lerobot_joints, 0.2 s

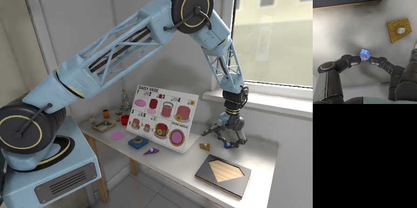R joints 24 55 19 89 -21 39 -94, 795 -132 783, 2 4 -100, -13 99 4, 18, tips 0 -22 157, 30 125 157, 0 19 160, -30 125 157. Torso joints 490. Camera 102 -534 1326, 52 76 -38, 81 -58 -6
{"j1.pos": 24.2, "j2.pos": 54.7, "j3.pos": 19.4, "j4.pos": 89.0, "j5.pos": -21.2, "j6.pos": 39.0, "j7.pos": -93.8, "grip.pos": 12, "thumb_x.pos": 0.0, "thumb_y.pos": -21.6, "thumb_z.pos": 157.3, "index_x.pos": 30.3, "index_y.pos": 124.7, "index_z.pos": 156.8, "middle_x.pos": 0.0, "middle_y.pos": 19.3, "middle_z.pos": 160.1, "ring_x.pos": -30.3, "ring_y.pos": 124.7, "ring_z.pos": 156.8, "t1.pos": 489.8}

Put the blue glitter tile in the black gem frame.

{"j1.pos": 24.0, "j2.pos": 55.3, "j3.pos": 19.2, "j4.pos": 88.9, "j5.pos": -21.4, "j6.pos": 38.5, "j7.pos": -93.7, "grip.pos": 11, "thumb_x.pos": 0.0, "thumb_y.pos": -21.7, "thumb_z.pos": 157.4, "index_x.pos": 30.3, "index_y.pos": 124.8, "index_z.pos": 156.7, "middle_x.pos": 0.0, "middle_y.pos": 19.4, "middle_z.pos": 160.0, "ring_x.pos": -30.3, "ring_y.pos": 124.8, "ring_z.pos": 156.7, "t1.pos": 489.8}
